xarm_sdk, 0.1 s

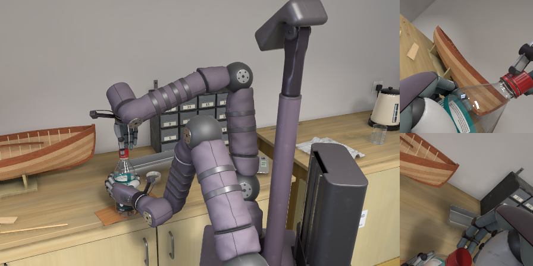R 478 -290 250, 0 0 -100, 24 -97 0, 25, tips 16 23 139, 23 63 141, 4 63 141, -12 56 136, -27 59 121. L 477 -304 140, 20 -98 -1, -98 -20 -5, 47, tips 15 -13 139, 21 -76 140, 4 -74 140, -13 -76 136, -28 -83 120. Camera 115 851 806, 8 -92 -39, -100 -9 1
right.set_servo_cartesian([478.3, -290.3, 249.6, -179.9, 0.0, 13.7])
right.set_gripper_position(186)
right.move_thumb(16.5, 23.0, 138.9)
right.move_index(22.5, 62.6, 141.3)
right.move_middle(3.8, 63.4, 141.2)
right.move_ring(-12.4, 56.4, 136.0)
right.move_little(-27.2, 58.8, 120.9)
left.set_servo_cartesian([477.2, -304.4, 140.0, -105.2, -87.1, -153.1])
left.set_gripper_position(353)
left.move_thumb(15.2, -12.7, 139.4)
left.move_index(21.1, -75.7, 140.3)
left.move_middle(4.4, -74.5, 140.2)
left.move_ring(-12.7, -75.6, 136.0)
left.move_little(-27.7, -83.5, 120.4)

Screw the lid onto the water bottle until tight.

right.set_servo_cartesian([479.2, -290.8, 249.5, -180.2, 0.1, 13.7])
right.set_gripper_position(74)
right.move_thumb(21.1, 59.5, 125.9)
right.move_index(19.7, 37.8, 130.3)
right.move_middle(4.4, 48.3, 134.3)
right.move_ring(-12.4, 56.3, 136.1)
left.set_servo_cartesian([476.1, -310.1, 139.8, -106.4, -87.1, -151.8])
left.set_gripper_position(164)
left.move_thumb(15.9, -31.2, 136.7)
left.move_index(21.0, -66.3, 138.6)
left.move_middle(4.4, -70.0, 139.5)
left.move_ring(-12.7, -72.8, 135.2)
left.move_little(-27.4, -82.4, 120.4)
